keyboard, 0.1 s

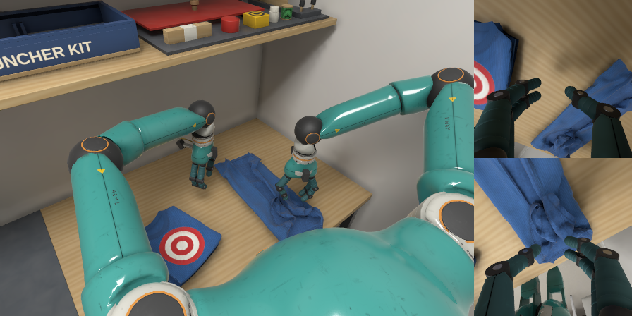R 192 631 579, 1 100 0, 99 -1 14, 36, tips 0 -27 145, 12 26 146, -12 25 146. L -80 631 643, 0 100 1, 37 0 93, 37, tips 0 27 145, 12 -26 147, -12 -26 146. Base. Camera 738, 2 65 76, 100 -3 0

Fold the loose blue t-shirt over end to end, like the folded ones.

R> d6 e3 x1 L> d13 s7 q2 x1
